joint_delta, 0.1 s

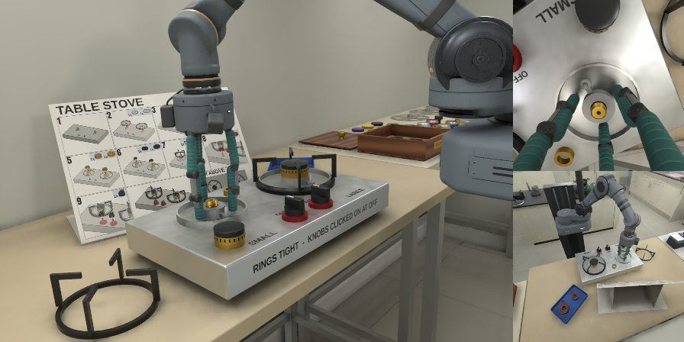R joints -65 35 41 92 -14 54 2, 482 345 92, 0 0 -100, -24 97 0, 58. Torso joints 800. Camera -94 811 356, 68 -69 -27, -72 -69 -5

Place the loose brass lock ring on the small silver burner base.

R506492482495492528494500
